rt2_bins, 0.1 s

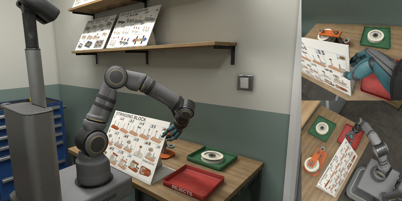R 405 -86 202, -34 71 -61, 87 -1 -49, 26, tips 13 20 104, 18 58 105, 4 59 105. Base. Camera -412 -765 574, 71 68 -18, 68 -73 -2

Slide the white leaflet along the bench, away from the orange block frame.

0 127 130 126 128 128 128 183 128 128 128 128 128 128 128 128 128 128 128 128
